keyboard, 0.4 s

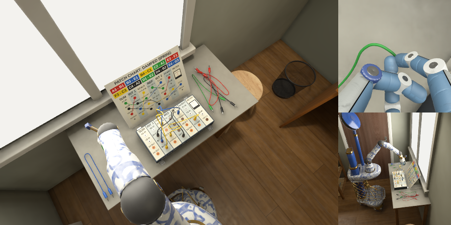R -274 919 235, -28 95 16, 80 13 59, 11, tips 0 28 102, 2 7 144, -4 -3 144. Base. Camera 995, 1 93 37, 100 -1 0

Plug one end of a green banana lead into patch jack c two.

> a23 f48 w29 x2
